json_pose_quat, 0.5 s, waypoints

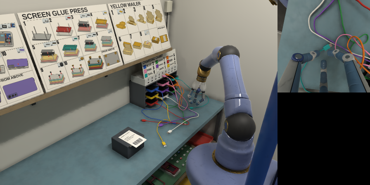R 448 -393 43, 10 14 -99, 99 -11 8, 25, tips 0 -20 146, 18 10 147, -18 10 146. Base. Camera -130 816 759, 59 -67 -45, -75 -66 0
{"arm": {"position": [0.448, -0.393, 0.043], "rotation": [0.021, -0.740, -0.667, -0.084], "gripper": 0.025, "thumb": [0.000, -0.020, 0.146], "index": [0.018, 0.010, 0.147], "middle": [-0.018, 0.010, 0.146]}, "base": [0.000, 0.000, 0.000]}

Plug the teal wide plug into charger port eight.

{"arm": {"position": [0.455, -0.374, 0.023], "rotation": [0.004, -0.753, -0.658, -0.009]}}
